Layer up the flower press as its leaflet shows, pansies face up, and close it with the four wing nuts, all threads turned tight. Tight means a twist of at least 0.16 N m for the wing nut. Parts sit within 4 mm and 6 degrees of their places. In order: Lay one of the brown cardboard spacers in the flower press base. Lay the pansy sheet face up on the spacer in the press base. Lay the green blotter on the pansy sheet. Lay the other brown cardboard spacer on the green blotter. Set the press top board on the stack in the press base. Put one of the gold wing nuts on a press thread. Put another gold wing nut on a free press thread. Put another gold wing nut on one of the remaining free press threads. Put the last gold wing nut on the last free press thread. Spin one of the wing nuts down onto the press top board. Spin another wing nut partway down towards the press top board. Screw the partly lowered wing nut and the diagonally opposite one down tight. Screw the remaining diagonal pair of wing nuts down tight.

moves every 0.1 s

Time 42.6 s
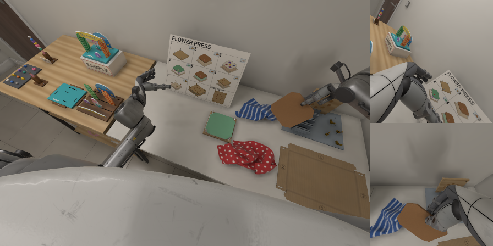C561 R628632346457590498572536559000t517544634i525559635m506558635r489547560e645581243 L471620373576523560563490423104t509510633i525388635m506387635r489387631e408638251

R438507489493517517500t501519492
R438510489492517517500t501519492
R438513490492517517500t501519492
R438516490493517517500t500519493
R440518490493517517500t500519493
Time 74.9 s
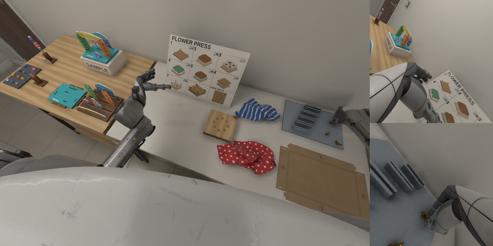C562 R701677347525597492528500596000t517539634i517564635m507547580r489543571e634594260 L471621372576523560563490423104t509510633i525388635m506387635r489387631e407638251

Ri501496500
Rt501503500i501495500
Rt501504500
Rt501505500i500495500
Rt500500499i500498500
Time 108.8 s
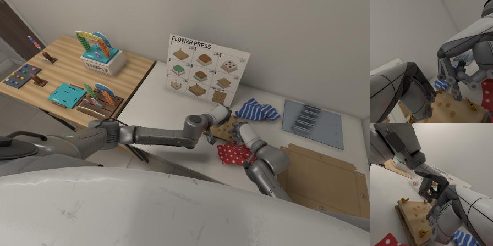C561 R553663326477587543472452583000t523548587i519551634m507547580r489543572e597630201 L550662342545586523433549444000t523452587i519448634m507453580r489457572e424624307

R499507499500502501500 L502514498
L500506498500501501500
hold
hold
hold
hold
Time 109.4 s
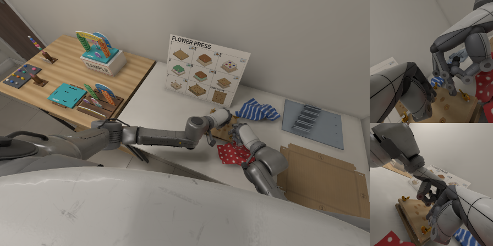C561 R553665326477587543474452583000t523548587i519551634m507547580r489543572e595630200 L551666341543587522431548446000t523452587i519448634m507453580r489457572e425625307

hold
L499498499
hold
L499498499
R499499500
hold
L499500499
R499501499 L499506500
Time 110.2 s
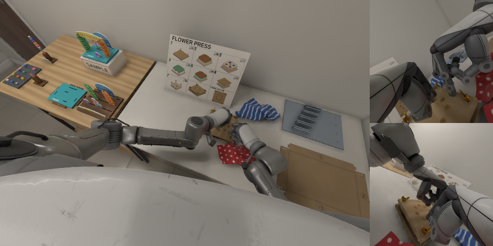C561 R553665326477587543473452583000t523548587i519551634m507547580r489543572e595630200 L551666341543587522431548446000t523452587i519448634m507453580r489457572e425625307

R499503499 L499513501
R499505499 L499514500
R499507499 L499511499e502504494
R499508499 L499507499e502502497
R500508500 L499506500e502502496
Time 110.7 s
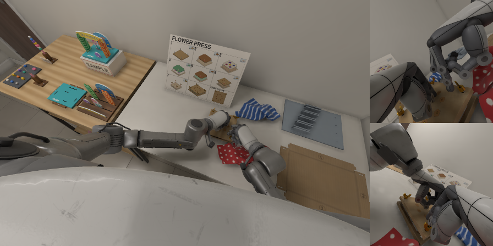C561 R553668326477587543474452583000t523548587i519551634m507547580r489543572e594631200 L551672342543587523431548447000t523452587i519448634m507453580r489457572e426627304

R505504502 L499505500e502503496
R510501504 L499506500e501503497
R513500501 L499506500i500501500e501502498
R513500497 Le501501498
R508499497
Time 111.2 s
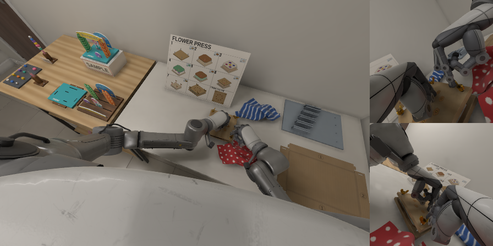C561 R558669327477587543473451583000t523548587i519552635m507547580r489543572e599629201 L551672342544587523431549447000t523452587i518448635m507453580r489457572e427628303

R503499498
Ri499499500
hold
R500499498i500498499
R502499494 L499507500
R504500488i500499500 Li500501500
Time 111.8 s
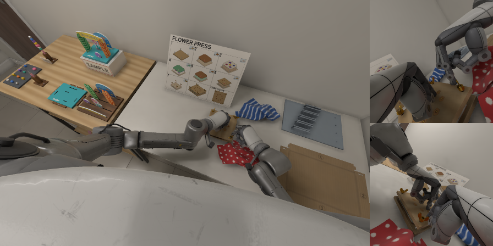C561 R559669326477587543473452583000t523548587i518554635m507547580r489543572e600628200 L551672342544587523431549447000t523452587i519448635m507453580r489457572e427628303

R502500485i499500500 L499508500
R497499485i500499500 L499508500
R491500488i500496499
R486500493 Li501503499
R483500498i501492498
